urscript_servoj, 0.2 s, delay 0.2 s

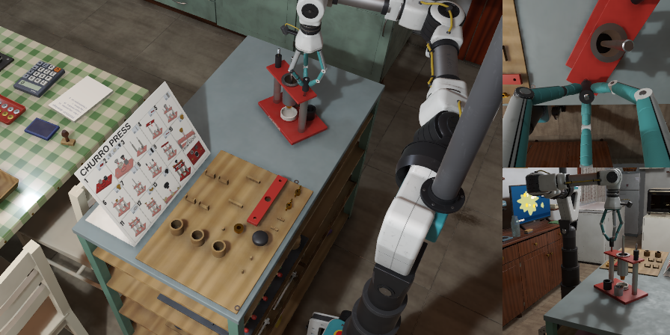R joints 113 74 -108 90 -85 94 -44, 485 -448 250, 0 -2 -100, -50 -86 2, 16, tips 0 -14 199, 12 7 200, -14 8 199. Torso joints 464. Base. Camera -22 767 1461, 31 -54 -78, -87 -50 0
servoj([1.9699, 1.2877, -1.8820, 1.5714, -1.4849, 1.6484, -0.7745])
rq_move(231)
set_thumb([0.000, -0.014, 0.199])
set_index([0.012, 0.007, 0.200])
set_middle([-0.014, 0.008, 0.199])
set_torso([0.464])
set_base([0.000, 0.000, 0.0000])

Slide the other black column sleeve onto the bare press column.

servoj([1.9242, 1.2948, -1.8908, 1.5830, -1.4990, 1.5929, -0.7702])
rq_move(253)
set_thumb([0.000, -0.008, 0.197])
set_index([0.001, 0.001, 0.195])
set_middle([-0.004, 0.004, 0.196])
set_base([0.000, 0.000, 0.0001])
